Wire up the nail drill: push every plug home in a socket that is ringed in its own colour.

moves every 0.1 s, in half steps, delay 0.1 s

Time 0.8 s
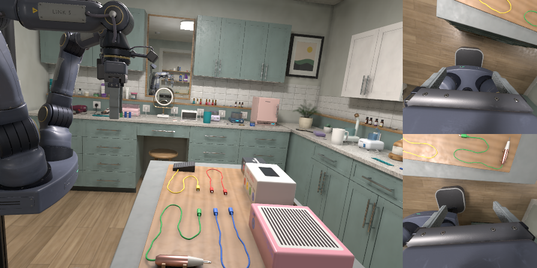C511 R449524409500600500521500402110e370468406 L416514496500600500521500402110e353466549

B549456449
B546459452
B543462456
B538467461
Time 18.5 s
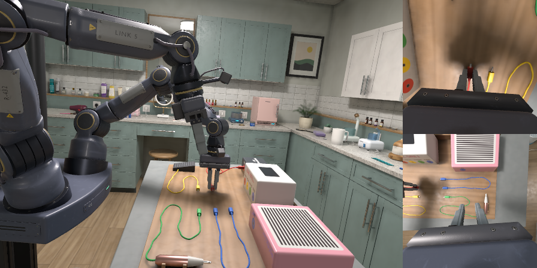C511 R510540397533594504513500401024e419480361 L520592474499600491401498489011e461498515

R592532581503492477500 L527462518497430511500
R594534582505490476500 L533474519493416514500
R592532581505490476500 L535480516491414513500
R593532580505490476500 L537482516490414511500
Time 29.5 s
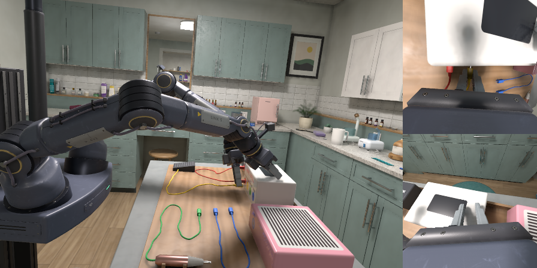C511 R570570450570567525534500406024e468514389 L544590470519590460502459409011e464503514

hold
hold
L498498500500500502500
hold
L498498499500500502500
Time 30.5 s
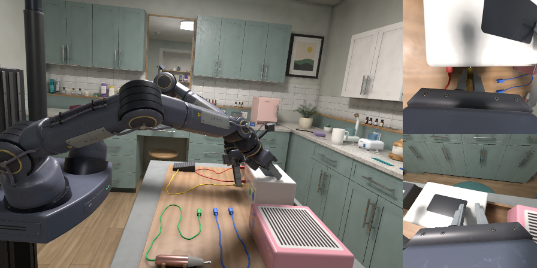C511 R570570450570567525534500406024e468514389 L544590470518590461503460409011e465503514

hold
L500498500
hold
hold
R498506499 L500498500
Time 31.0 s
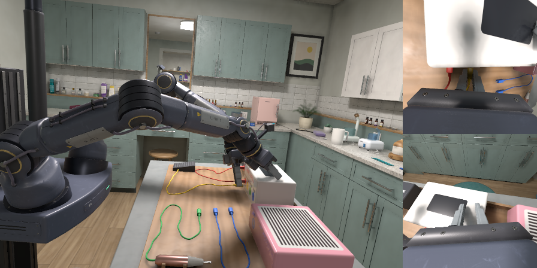C511 R570570450570566525534500406024e468513389 L544590470518590461503459409011e465503514

R498510499 L502498500
R498512499e506514499 L506498501
R498514499e506516499 L508498500
R498516499e506514501 L510500500
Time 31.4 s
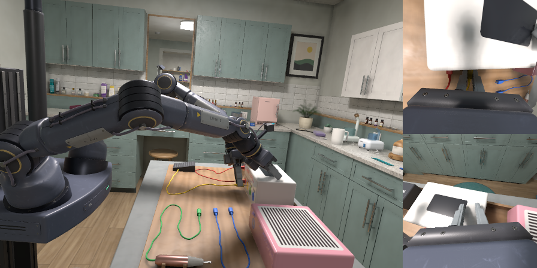C511 R570570450571566526534500406024e468514389 L545590470518590461503459409011e465504513

R496516499499500502500e504512501 L512500499
L515498501
R498516499 L518498500
L519500502
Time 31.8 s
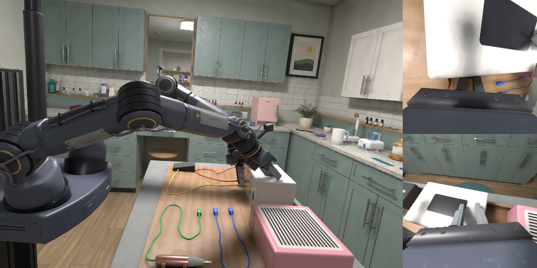C511 R570570450571566526534500406024e468514389 L547590470517590461503460409011e467507513

L523500501
L527500502
L527500502
hold
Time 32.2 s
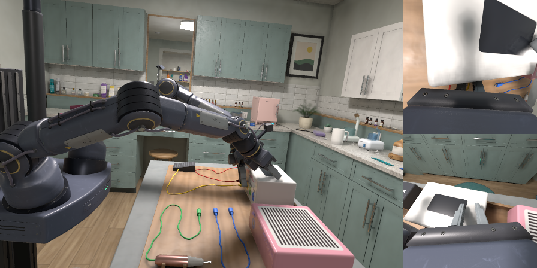C511 R570570450571566526534500406024e468515389 L548590470515591460503460409012e468509512

hold
hold
L513500501
L500498500
L498498500
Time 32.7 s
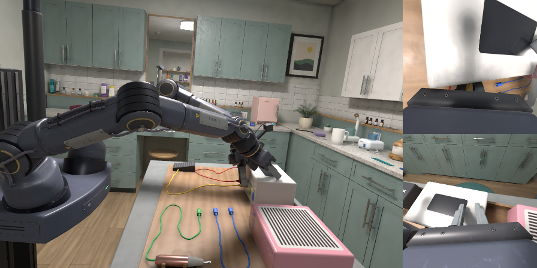C511 R570570450571566526534500406024e468515389 L548590470515590460503459409011e469510512

L498498500
L498498500
hold
hold
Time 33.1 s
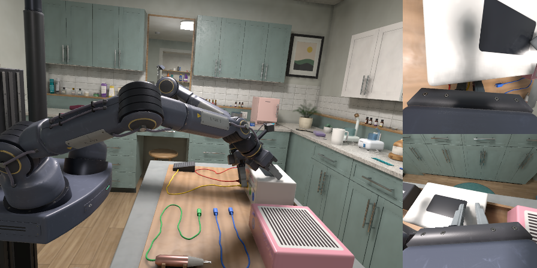C511 R571570450571565526534500406024e468515389 L548590470518590460503459409011e468508512

hold
L498498500500500500512
hold
hold
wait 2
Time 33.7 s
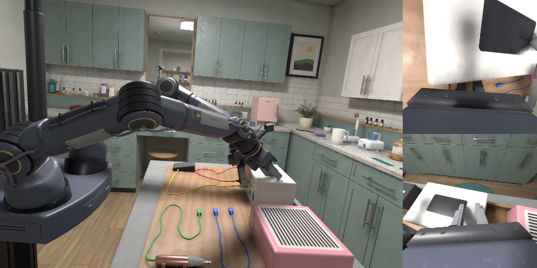C511 R571570450571565526534500406024e468514389 L548590470518590460503459409023e467508512

hold
R496510499 L498496500
R491482498498496507500 L492478508
R485456497495488512500 L487454515
R460460489490468519500 L484426520
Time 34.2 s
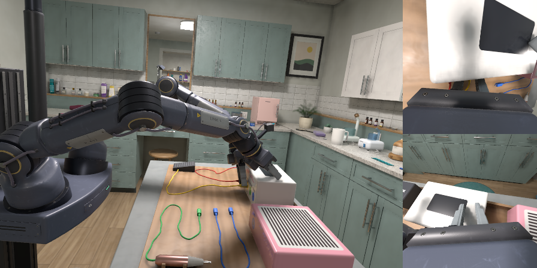C511 R570570450569567526535500406024e468514388 L548589471518590460503459409023e467506513

R433492479483448531500 L482406521
R419514470475436535500 L485402516
R415520471472432536500 L490410511
R416522469468432530500 L494430508
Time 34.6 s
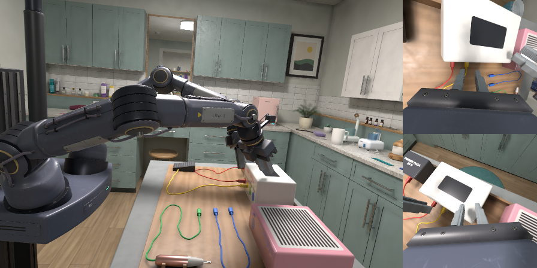C511 R559566446545582535563499422024e467516382 L545571475518590460503459409023e460497515

R418524466463432527500e512516518 L495446505
R426534466460434522500 L497472503
R434546466457434519500
R443554469458436512500
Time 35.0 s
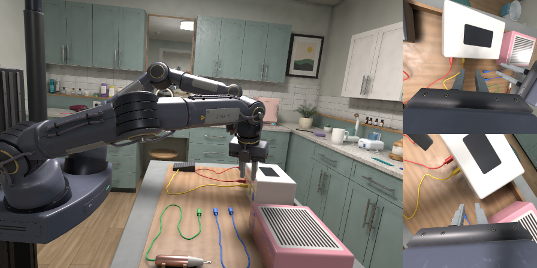C511 R543571440512596527592499461024e468519383 L544560476518590461503459409023e458494515

R450558471461442507500
R466552479474462502500
R481546488486480501500
R492530494494494499500
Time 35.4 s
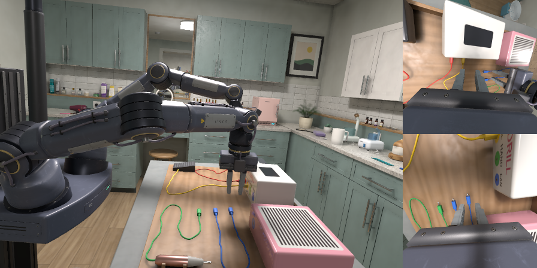C511 R533583434500600503600500500024e469520386 L544560476518590460503459409023e458494515

R498512499498498499500
hold
hold
hold
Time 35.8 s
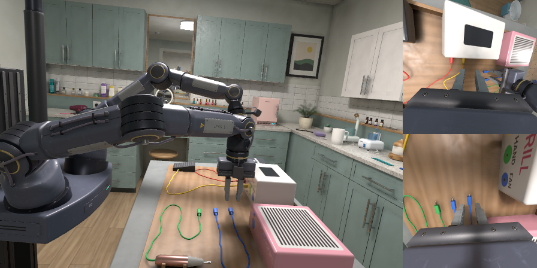C511 R532587433500600500600500503024e470520386 L544560476518590460503459409023e458494515

hold
R496498499
hold
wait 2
R498522499e508520498
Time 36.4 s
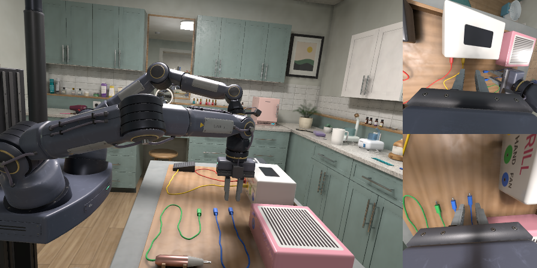C511 R532587433500600500600500503024e470520386 L544560476518590460503459409023e458494515

R496544499
R496552499
R498542499
R498526499
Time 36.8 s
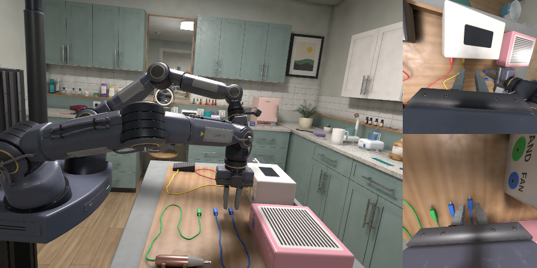C511 R532595433500600500600500503024e471524385 L544560476518590460503459409023e458494515

R498512499
hold
hold
R498498500
hold
R498498500500500500476
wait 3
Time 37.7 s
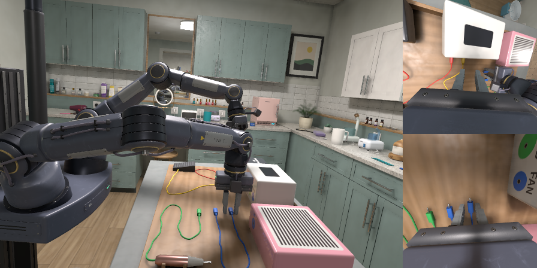C511 R532598433500600500600500503024e471526384 L544560476518590460503459409023e458494515

hold
hold
R498494499500502500500
R497474497499506502500
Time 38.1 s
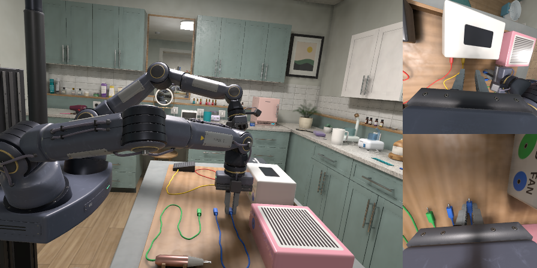C511 R532598433500600500600500503012e471526385 L544560476518590460503459409023e458494515

R496452491499516504500
R494450475502538510500
R492462459504560516500e497498488 L497498495
R494474448507572519500e497508478 L504502472496496499500
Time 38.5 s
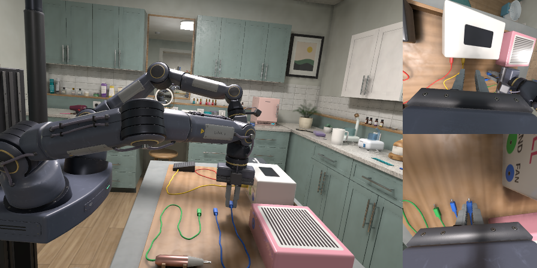C511 R531589429495600501598505483012e470522383 L544560476518590460503459409023e458494515

R493482452509574519500 L509506444491492498500
R495486452511574518500 L514510414487488499500
R495486454512574516500 L519510392483486498500
R495484454515574513500 L523514381483484498500
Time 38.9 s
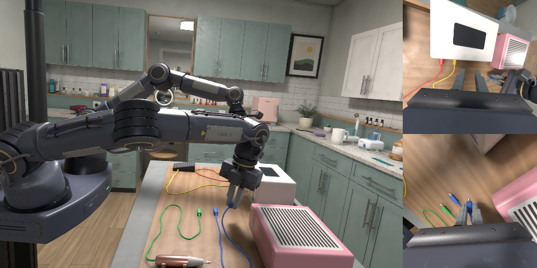C511 R530586421486598512578518441012e468523378 L546561466520588457507454411023e460496511

R497484453517574512500 L522512379483484496500
R500486457517572510500e473504441 L523512381480484495500
R501492461516568506500 L523512383480484495500
R506504466515560504500 L524514379480484495500
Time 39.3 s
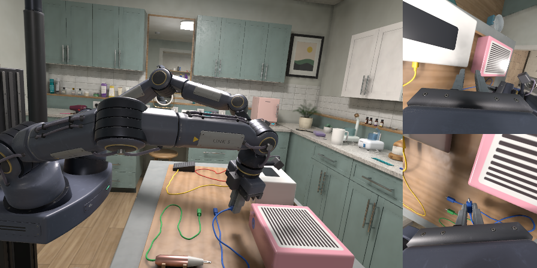C511 R531583410490594532530534411012e461522363 L552565438528580447517442421023e465503497

R509520471513548501500 L523512383482484494500
R511532485508528500500 L523516392484484494500
R509536496 L520522405485486496500
R509524502 L512532439491492496500
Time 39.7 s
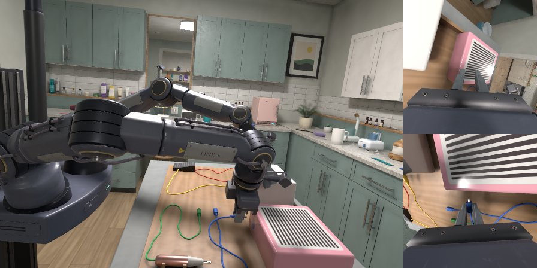C511 R532587405500591541503541409012e458523357 L557568416536573442523433429023e467510486

R507508502 L506538474495496497500
L501526496
R500496502 L497518503
L497510503
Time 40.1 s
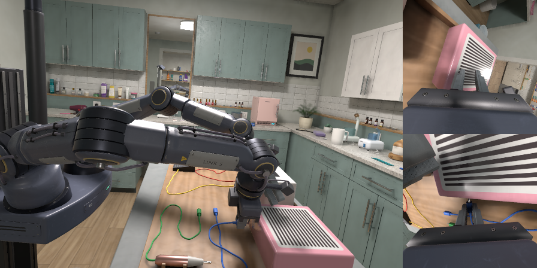C511 R534590405500591541503541409012e460525358 L559575407540570441524429433023e469517481

L499508502
hold
hold
hold
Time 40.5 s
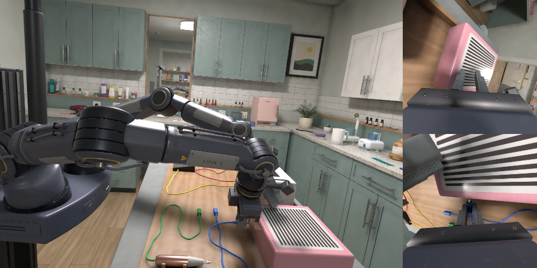C511 R534590405500591541503541409012e460525359 L559576407540570440524429434023e469518481

hold
R501498504500502500500 L498508500
R505500505500502498500 L498510500
R507500502 L498514500
R508500500 L498516500
R508498500
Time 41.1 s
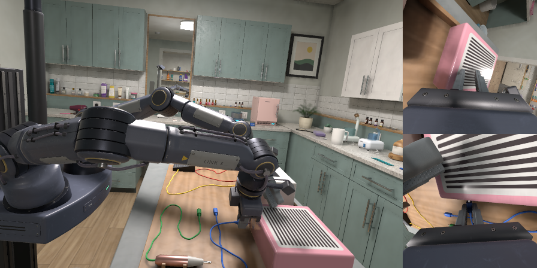C511 R535590405501591541503541409012e460526359 L559576407540569440524429434023e469518481

R509498502
R513498503
R515498503
R517498502 L498516500
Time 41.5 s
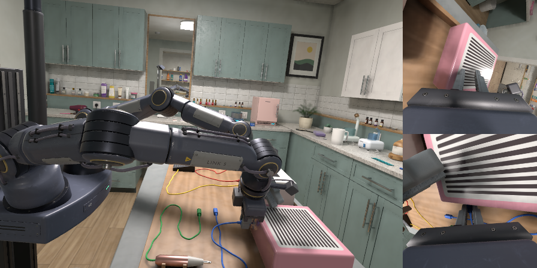C511 R538590405500591541503541409012e462527361 L559576407540569440524429434023e469518481

R521498501
R523498503
R527498502
R521498501
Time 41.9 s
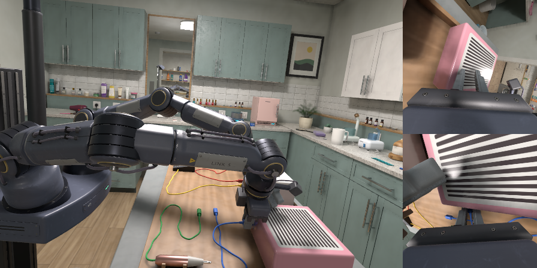C511 R540590405498591541503541409012e465529366 L559576407540569440524429434023e469518481

R519498502
hold
hold
R509498502
R500498500
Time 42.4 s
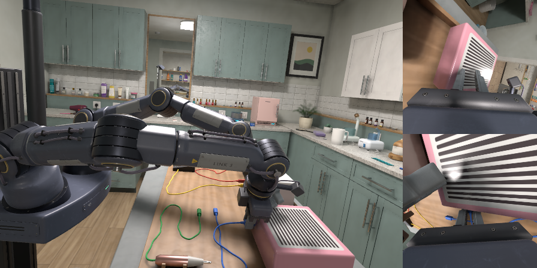C511 R540590405498591541503541409012e465529365 L559576408541569440524429434023e469518481

R498498500
hold
R499498502
hold
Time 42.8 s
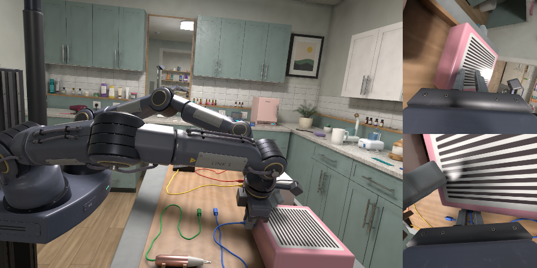C511 R540590405500591541503541409012e464528364 L559576408540569440524429434023e469518481

hold
R499498502500500500512
hold
hold
hold
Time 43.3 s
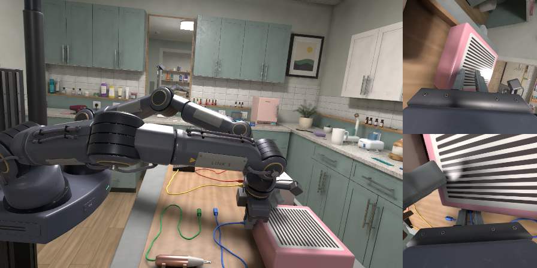C511 R540590405500591541502541409014e464528364 L559576408540569440524429434023e469518481

hold
R498498499
R495484495500498498500 L499498502
R491460488498492499500 L499466504504502499500
R480450495493474496500 L501438531512506497500
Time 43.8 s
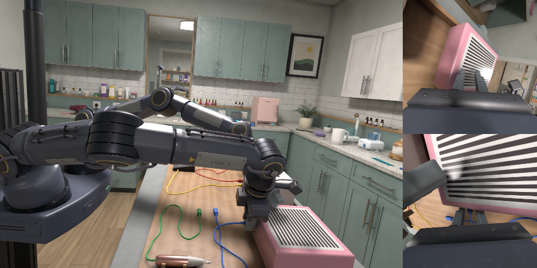C511 R539589405500591541503541409024e463527363 L559576407540570440524429434023e469518481

R467458516486448491500e506482517 L505430571524512496500
R459478537483428488500 L511450604535518493500
R461492544484422485500 L516464618541522490500
R462498546486422483500 L517466621544524485500
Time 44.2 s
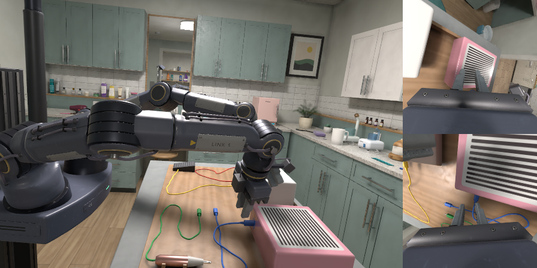C511 R534582407494595532535532412024e463522365 L561564420537577449516440422023e468513483

R464498546487422480500 L515466622543526483500
R464498548490420478500 L516464624542528479500
R467496549496420476500e498492500 L517466623539528476500
R467500549499422478500e497500495 L518466617537528473500
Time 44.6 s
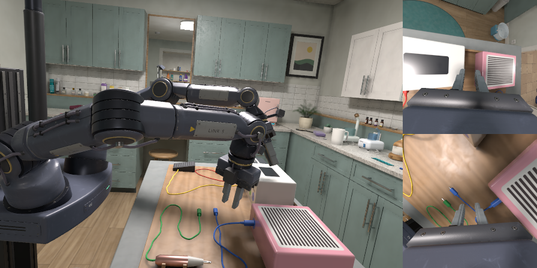C511 R527581416493598519581516444024e462517368 L565558445539586467494466406023e467508490

R468504547501426479500e499504494 L518468609533528474500
R473512542502440483500 L516470591527526477500
R482524529503462489500 L511476569520520481500
R490526517503480495500 L506486542513512487500
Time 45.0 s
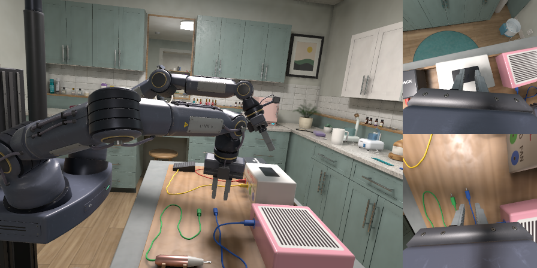C511 R521583426499599516600502493024e461517366 L569551468550584478471492405023e463500499

R496516507 L501494520506506492500
R497504505500498500500
hold
R498500500 L498498499
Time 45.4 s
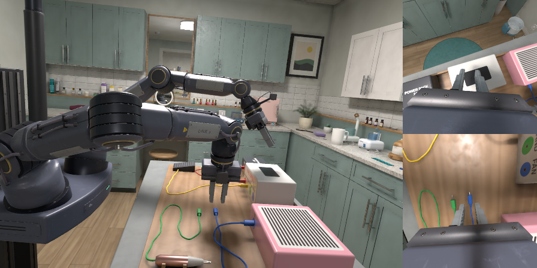C511 R520586428499598517600500503024e462519366 L570549473554582480465500406023e462498503

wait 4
L496498501
hold
hold
hold
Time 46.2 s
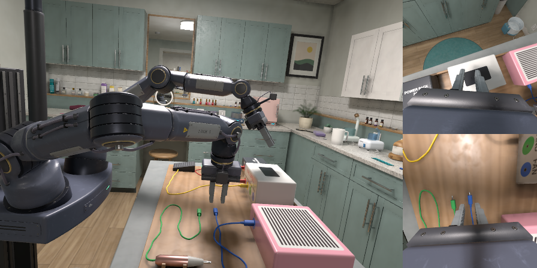C511 R520587428499598517600500502024e462519366 L570549473554582480465500406023e462498502

R497522505
R498544509
R498552511
R500540508
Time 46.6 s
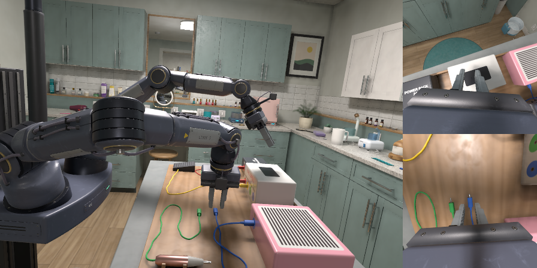C511 R520593429499598517600501502024e463521367 L570549473554582480465500406023e462498502

R499526504
R499512502
hold
hold
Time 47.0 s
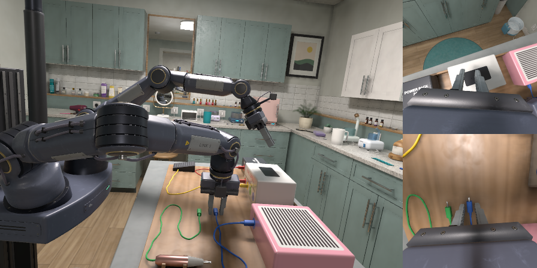C511 R520598430499598517600501502024e464524367 L570549473554582480465500406023e462498502

hold
R498498500500500498476
hold
R498498500500500500500
hold
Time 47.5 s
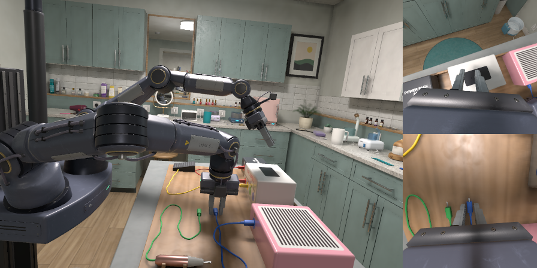C511 R520598430500599517600500503013e464524367 L570549473554582480465500406023e462498502

hold
R496498501
R498486499500504500500e500502498
R501462498500510502500e498492500
R511450503502526508500
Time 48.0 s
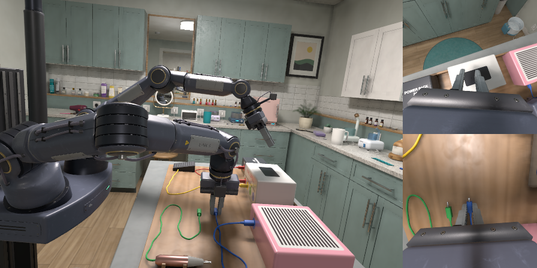C511 R520597430499599517600500502012e464524367 L570549473554582480465500406023e462498502

R518456516503550514500
R527468526504568517500
R530478530506572517500
R530484532508574517500e516510533
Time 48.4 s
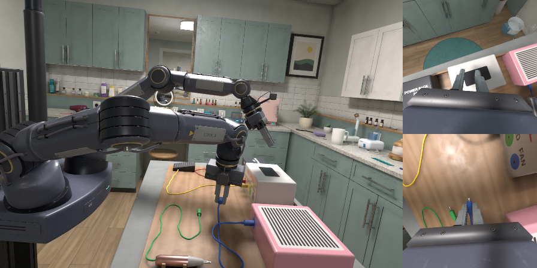C511 R524588433497598520595509469012e465520372 L570549473554582480465500406023e462498502

R531486534512574516500
R531486534513574513500
R533484533515574513500
R532486531517574510500
